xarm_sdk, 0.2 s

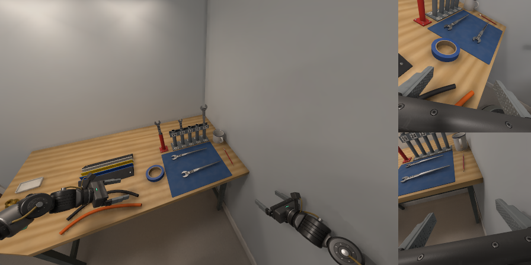R 511 -267 108, 75 42 -51, 49 -87 -1, 110. L 443 434 135, 62 -58 -53, -64 -76 9, 110. Base. Camera 135 12 788, 76 11 -64, 14 -99 0
right.set_servo_cartesian([511.0, -266.6, 107.8, -178.9, -59.3, 28.2])
right.set_gripper_position(850)
left.set_servo_cartesian([443.5, 434.1, 134.7, 170.8, -57.7, -32.4])
left.set_gripper_position(850)
base.move(0.0, 0.0, 0.0)

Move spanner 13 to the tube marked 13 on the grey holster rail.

right.set_servo_cartesian([525.7, -256.0, 116.8, -178.3, -58.3, 25.7])
left.set_servo_cartesian([443.4, 434.1, 134.6, 170.7, -57.7, -32.4])
